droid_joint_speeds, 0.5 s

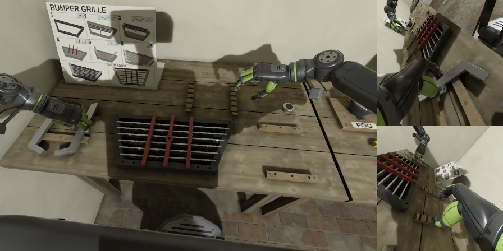R joints 75 47 -84 75 141 -53 -77, 552 -143 114, 8 41 -91, 17 89 42, 56, tips 15 11 124, 23 82 125, 6 82 125, -10 40 66, -22 39 60. L joints 52 81 -69 86 -54 66 78, 399 421 27, 16 0 -99, -1 100 -1, 19, tips 15 -29 124, 23 -64 125, 6 -63 125, -10 -40 61, -21 -39 55. Torso joints 446. Base. Head 6 55. Camera 95 9 544, 57 6 -82, 11 -99 0

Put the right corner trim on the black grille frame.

[0.00, 0.00, 0.00, 0.00, 0.00, 0.00, 0.00, 0.42, 0.000, 0.000, 0.000, 0.000, 0.000, 0.000, 0.000, 0.000, 0.000, 0.000, 0.000, 0.000, 0.000, 0.000, 0.000, 0.09, 0.06, 0.07, 0.08, -0.02, 0.12, 0.12, 0.96, 0.000, 0.000, 0.000, 0.000, 0.000, 0.000, 0.000, 0.000, 0.000, 0.000, -0.002, -0.007, -0.001, -0.002, -0.004, 0.000, 0.000, 0.000, 0.000, 0.00, 0.00]
